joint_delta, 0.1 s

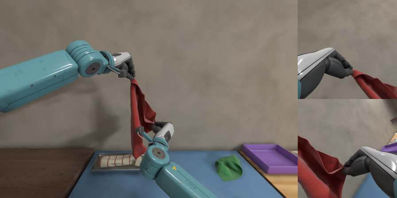R joints 70 0 -51 74 -37 -69 142, 753 -29 1066, 91 38 -15, 40 -89 23, 0, tips 14 40 125, 20 50 126, 4 49 125. L joints 123 22 -83 66 56 -38 42, 753 70 1277, 68 -26 -68, -64 24 -73, 0, tips 15 -39 125, 20 -52 126, 4 -47 125. Torso joints 220. Base. Head 0 14. Camera 199 0 1324, 97 0 -25, 0 -100 0

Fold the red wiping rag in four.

R516520480552555457397500t503521492i500487495m500496498 L493572497569539488472500t502483494i499513495m501504498 T499 B500500500
